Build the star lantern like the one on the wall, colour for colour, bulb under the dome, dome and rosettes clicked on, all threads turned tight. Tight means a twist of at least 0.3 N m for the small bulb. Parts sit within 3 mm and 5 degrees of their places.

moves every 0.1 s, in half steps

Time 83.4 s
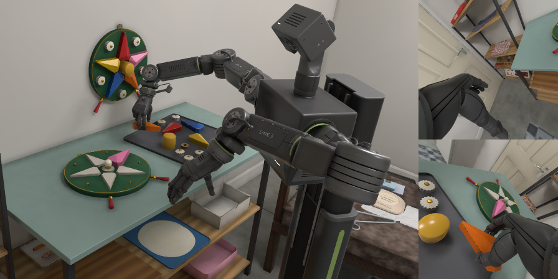C526 R456680644504599514472515405036t513514604i520560605m505565605r492534550l483533545e529613657 L506638467500600500595500530081t513510603i518411604m503410605r489410602l476412586e576585414

R491490352498484500500t501514498i499492499m500492499r500500498l500501498
R492496350498484500500m500492498r499501498
R490498350498484500500
R489498352498486502500e453560471
R489502352498486502500e446560462
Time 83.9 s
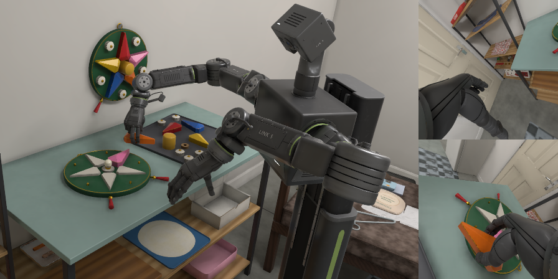C526 R454679612503599514484514402035t513514604i520560605m505564605r491535548l482534543e522623653 L506638467500600500595500530081t513510603i518411604m503410605r489410602l476412586e576585414

R491506354498484502500
R494516369500486500500
R495528391500488500500
R497538429
R500542466
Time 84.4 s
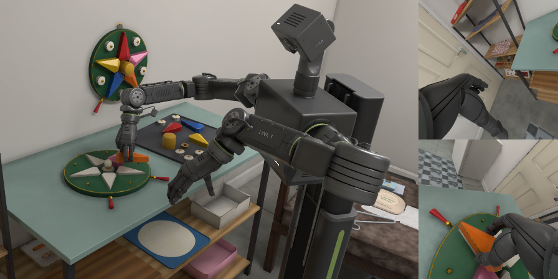C526 R452684585501599515493515401035t513514604i520560605m505564605r491535548l482534543e511635643 L506639467500600500595500530081t513510603i518411604m503410605r489410602l476412586e576585414

R503530490
R502514498
hold
R502500500
hold
hold
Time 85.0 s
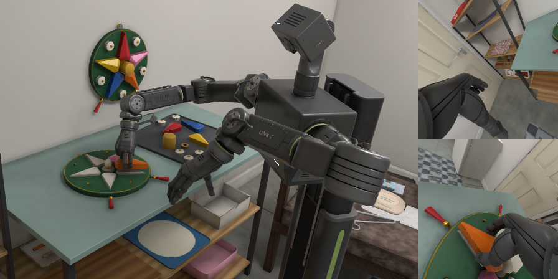C526 R452688584501599514493514401035t513514604i520560605m505564605r491535548l482534543e511637642 L506638467500600500595500530081t513510603i518411604m503410605r489410602l476412586e576585414

hold
hold
R502506500498498500500
R502516498498498498500
R502524498498498498500
R504526500
